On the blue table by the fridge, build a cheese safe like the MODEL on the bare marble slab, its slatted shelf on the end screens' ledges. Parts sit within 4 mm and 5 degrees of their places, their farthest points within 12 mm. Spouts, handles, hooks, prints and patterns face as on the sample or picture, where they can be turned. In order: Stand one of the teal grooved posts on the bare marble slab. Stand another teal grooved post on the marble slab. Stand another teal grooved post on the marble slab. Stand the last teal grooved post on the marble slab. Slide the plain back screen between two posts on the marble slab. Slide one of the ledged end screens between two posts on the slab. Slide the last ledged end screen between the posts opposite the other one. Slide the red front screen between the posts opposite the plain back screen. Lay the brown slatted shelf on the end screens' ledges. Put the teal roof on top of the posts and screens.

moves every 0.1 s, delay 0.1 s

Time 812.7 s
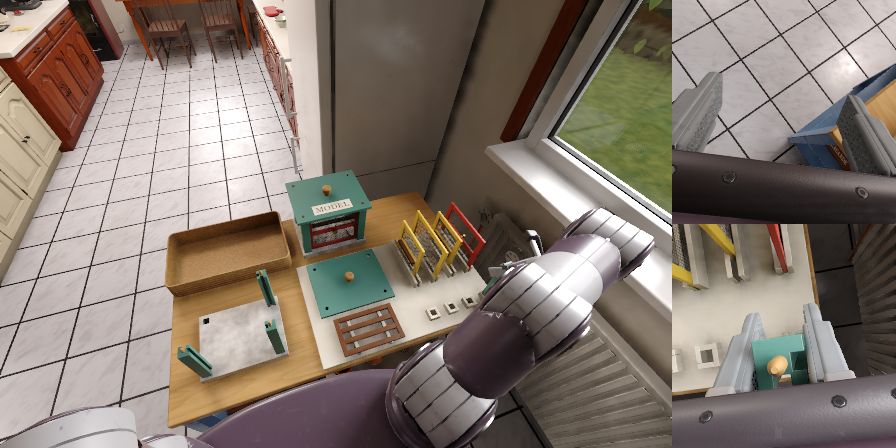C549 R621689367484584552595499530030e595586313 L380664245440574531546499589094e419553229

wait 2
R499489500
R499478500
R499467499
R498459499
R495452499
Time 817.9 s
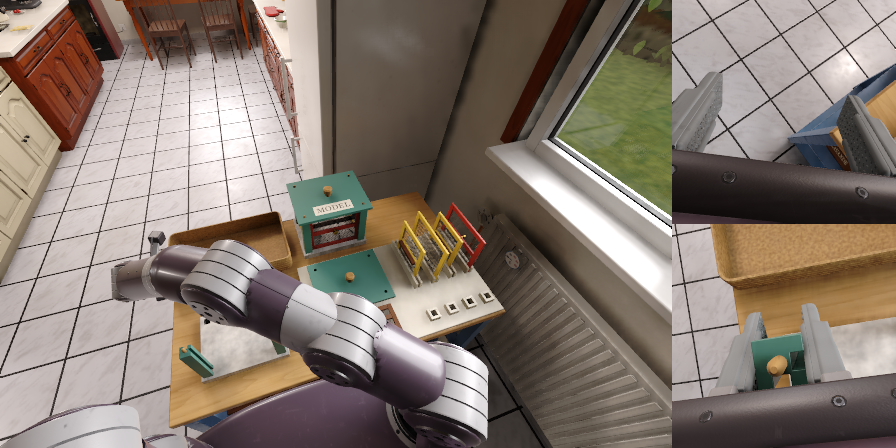C549 R400665348485583553596499529030e466585297 L381665245440574531546499589094e421554229

R501512499
hold
R502500499
R501500499
hold
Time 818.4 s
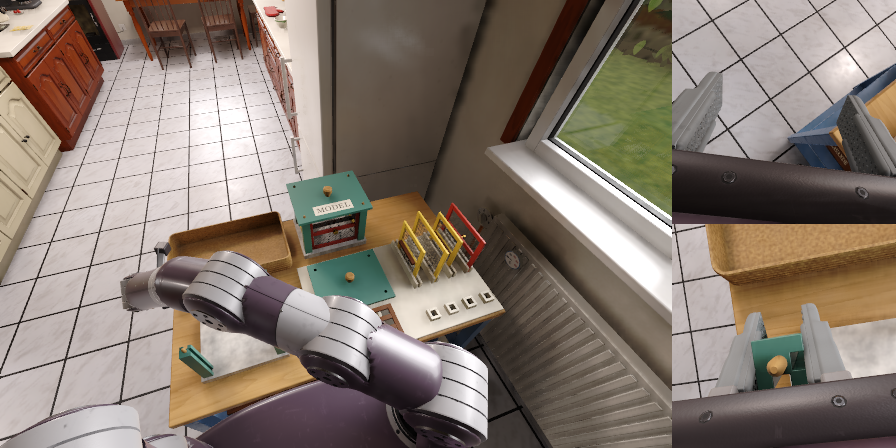C549 R399674348484583553595499530030e464590297 L380665245440574531546499589094e420554229

R501500499
R502504498499500500500
R503510497
R503516498499500501500
R502520498499500501500
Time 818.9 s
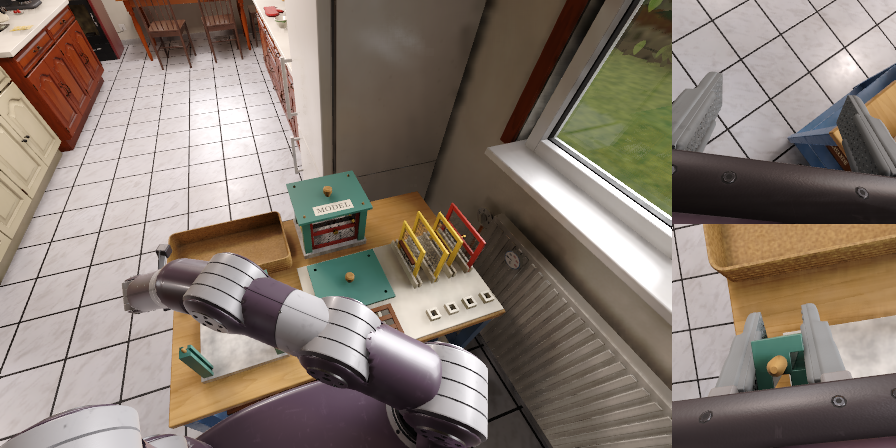C549 R400677347484584553595499530030e464592297 L380665245440574531546499589094e420554229

R501517499
R501512499
R501507499
R501504499
R501503499
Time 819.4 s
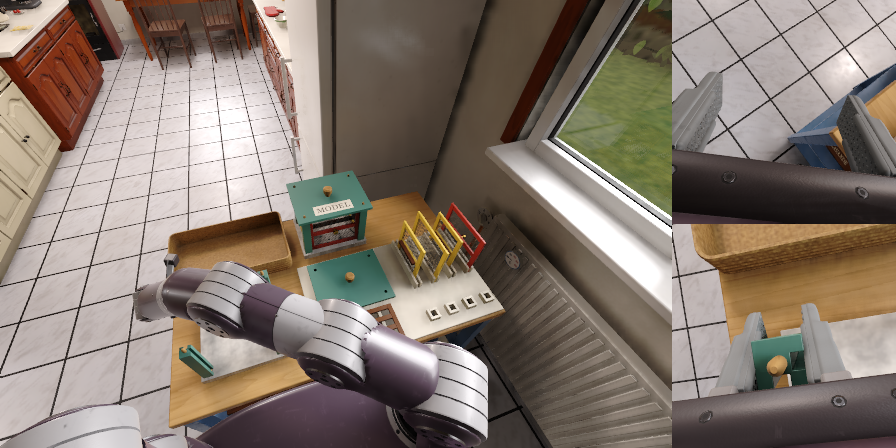C549 R400685347484584552595500530030e463597298 L380665245440574531546499589094e420554229

R502505500
R502508500
R502510500
R502514499
R502516499
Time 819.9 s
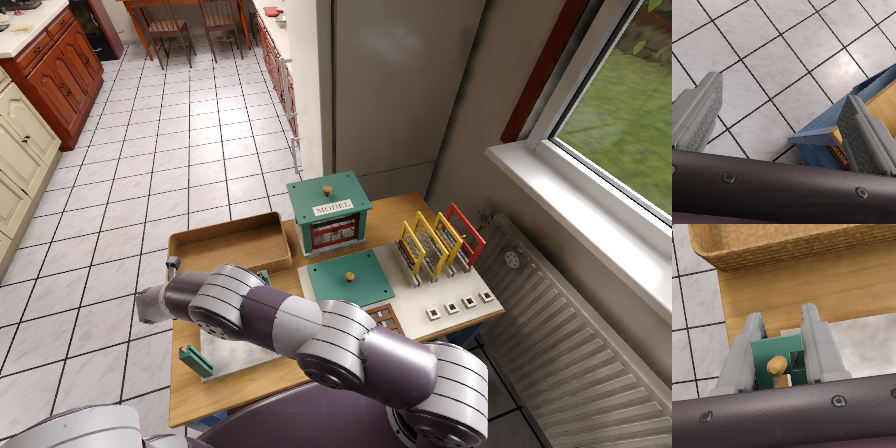C549 R399688347483584552595501530030e462600298 L380665245440574531546499589094e420554229

R502517500
R502516500
hold
hold
hold
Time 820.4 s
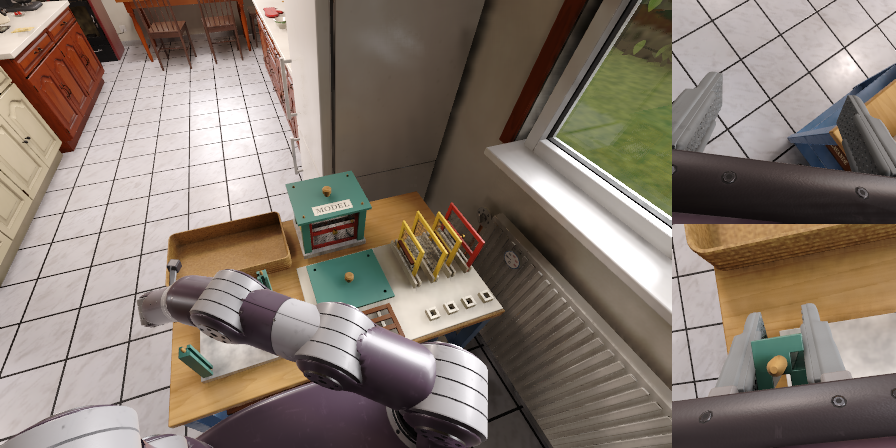C549 R398690347483583553595500530030e461602298 L380665246440574532546499589094e419554230

R502508501
R501503501499500500520
R501502501
hold
hold
